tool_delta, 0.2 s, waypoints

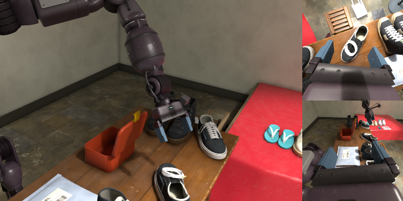R -371 409 506, 53 15 83, 84 -22 -49, 94. L 110 543 853, 39 79 -48, -84 10 -53, 94. Camera 1262, 2 44 90, 100 -5 0

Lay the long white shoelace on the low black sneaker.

R500500500500500500500 L508498492500500500500
